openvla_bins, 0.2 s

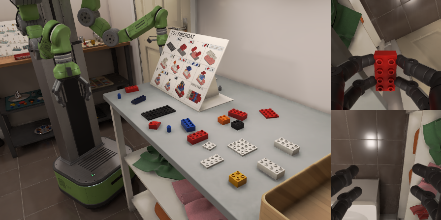R -358 -41 1001, 11 92 37, 83 -29 47, 76, tips 18 -46 146, 18 46 146, -18 46 146, -18 -46 146. L 1 -298 1502, 13 89 44, -5 -44 90, 25, tips 18 19 146, 18 -22 146, -18 -21 146, -18 20 145. Base. Camera 469, -7 -90 -44

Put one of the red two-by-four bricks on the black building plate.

127 129 127 128 128 128 154 128 128 128 128 128 128 128 128 128 128 128 128 127 128 127 128 128 128 21 128 128 128 128 128 128 128 128 128 128 128 128 133 98 141
